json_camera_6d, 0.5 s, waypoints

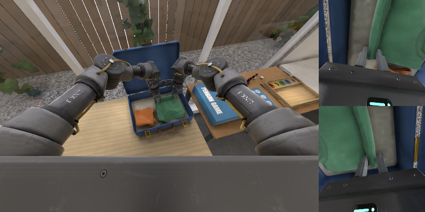R 114 -79 836, -10 60 80, -28 -79 55, 24. L -16 -49 815, 13 54 83, 28 78 -55, 24. Base. Head 0 58. Camera 708, 0 -53 -85
{"right": {"position": [0.114, -0.079, 0.836], "rotation": [-0.956, 0.165, -0.243, -0.276, -0.786, 0.553], "gripper": 0.024}, "left": {"position": [-0.016, -0.049, 0.815], "rotation": [0.951, -0.306, 0.048, 0.280, 0.785, -0.552], "gripper": 0.024}, "base": [0.000, 0.000, 0.000], "head": [-0.001, 1.013]}

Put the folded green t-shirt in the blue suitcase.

{"right": {"position": [0.111, -0.087, 0.841], "rotation": [-0.954, 0.172, -0.245, -0.277, -0.815, 0.508], "gripper": 0.045}, "left": {"position": [-0.018, -0.057, 0.819], "rotation": [0.952, -0.302, 0.041, 0.280, 0.814, -0.508], "gripper": 0.045}, "base": [0.000, 0.000, -0.001], "head": [-0.002, 1.012]}
